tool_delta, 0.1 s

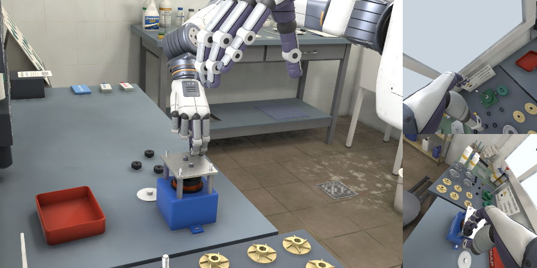R 10 367 827, 0 100 1, 22 1 -98, 29, tips 15 25 124, 23 68 126, 6 68 125, -10 40 66, -21 39 59. L 64 114 477, 0 100 0, 92 0 40, 96, tips 15 12 123, 21 -106 124, 4 -106 125, -13 -107 122, -28 -104 102. Base. Camera 505, 2 38 92, 100 -6 0

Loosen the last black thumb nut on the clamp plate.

R501502499500500511501t500500500i500500500m500501500r500500499l500500500 L499499500 B500500500
